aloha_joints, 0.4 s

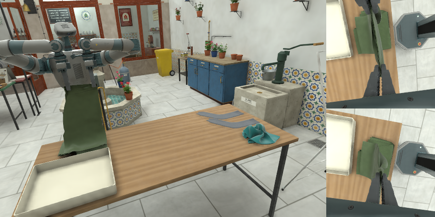R joints 114 18 -96 101 -66 87 -9, 536 -14 422, -3 0 -100, -100 1 3, 6. L joints 107 35 -87 109 108 -97 -14, 537 139 418, -2 0 -100, -100 1 2, 6. Torso joints 787. Base. Camera 1851 146 728, -87 31 -39, 36 93 -7
[1.863, 0.602, -1.526, 1.906, 1.887, -1.689, -0.248, 0.05, 1.986, 0.319, -1.680, 1.764, -1.158, 1.525, -0.150, 0.05, 0.787, 0.000, 0.000, 0.000]

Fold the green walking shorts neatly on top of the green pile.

[1.873, 0.567, -1.519, 1.864, 1.871, -1.695, -0.254, 0.05, 2.002, 0.345, -1.675, 1.751, -1.168, 1.544, -0.184, 0.05, 0.787, 0.000, 0.000, 0.000]
